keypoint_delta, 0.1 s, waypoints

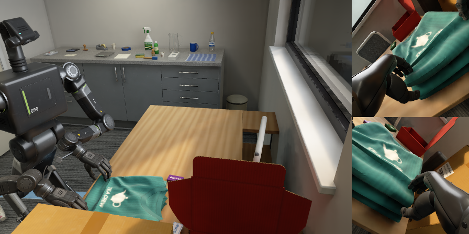R -419 809 790, 21 98 -4, 97 -22 -13, 51, tips 15 14 125, 21 79 125, 4 80 125, -12 79 121, -27 82 109. L -381 808 1003, 22 98 -2, -92 21 33, 50, tips 15 -14 125, 21 -79 125, 4 -80 125, -13 -80 121, -28 -82 110. Base. Camera 879, -2 45 89, 100 4 0

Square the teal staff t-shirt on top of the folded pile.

R491497502485500502495505500t500500500i500501500m500501500r500500500l500500500 L489497502497500500490505503t500501500i500499500m500500499r500500500l500500500 B500500500
